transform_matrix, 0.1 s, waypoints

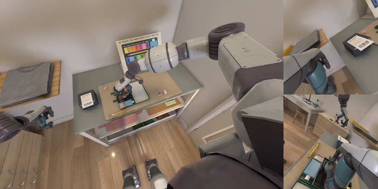R 564 -26 69, 0 -1 -100, -5 100 -1, 20, tips 25 30 133, 25 86 135, 9 55 79. L 482 440 112, -1 0 -100, -100 -8 1, 17, tips 24 -32 133, 26 -84 135, 8 -54 93. Camera 100 -22 732, 53 -17 -83, -31 -95 0
right matrix: -0.999 -0.049 -0.002 0.564 -0.049 0.999 -0.007 -0.026 0.002 -0.007 -1.000 0.069; gripper: 0.020; thumb: 0.025 0.030 0.133; index: 0.025 0.086 0.135; middle: 0.009 0.055 0.079
left matrix: 0.079 -0.997 -0.008 0.482 -0.997 -0.079 0.001 0.440 -0.002 0.008 -1.000 0.112; gripper: 0.017; thumb: 0.024 -0.032 0.133; index: 0.026 -0.084 0.135; middle: 0.008 -0.054 0.093

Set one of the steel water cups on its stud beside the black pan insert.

right matrix: -1.000 -0.009 0.000 0.567 -0.009 1.000 -0.005 0.049 0.000 -0.005 -1.000 0.064; gripper: 0.006; thumb: 0.025 0.035 0.131; index: 0.026 0.079 0.133
left matrix: 0.079 -0.997 0.003 0.483 -0.997 -0.079 -0.014 0.441 0.015 -0.002 -1.000 0.112; middle: 0.008 -0.054 0.094
